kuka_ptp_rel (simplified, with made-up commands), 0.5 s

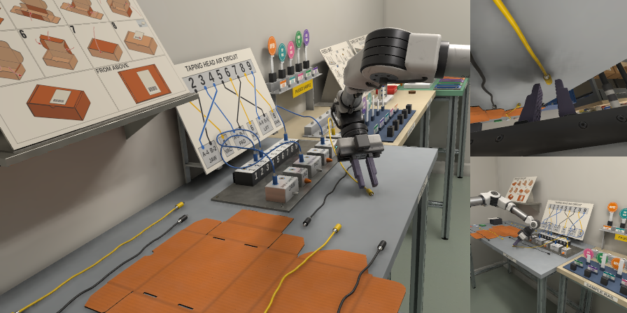R joints -14 100 120 86 69 104 -9, 669 -95 29, -39 57 -73, -83 -56 1, 22. Torso joints 667. Base. Camera 405 953 458, 50 -81 -30, -86 -50 -9

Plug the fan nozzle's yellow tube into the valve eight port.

PTP_REL {A1 1.00, A2 -1.46, A3 0.93, A4 -1.86, A5 0.18, A6 0.30, A7 0.14}
